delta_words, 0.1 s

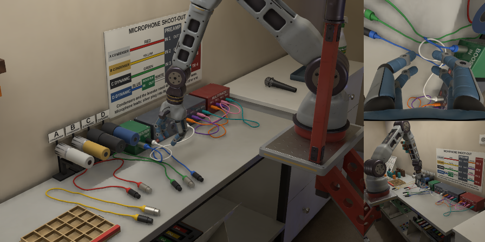R -44 767 1557, -12 99 6, -87 -14 47, 31, tips 19 -23 147, 18 23 147, -18 23 147, -18 -23 147. Base. Camera 866, 0 41 91, 100 0 0

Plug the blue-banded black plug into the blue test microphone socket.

R right 15 near 17 tipnear 2 cw 21 tipright 1 close 1t500500500i500500500m500501500r500500500
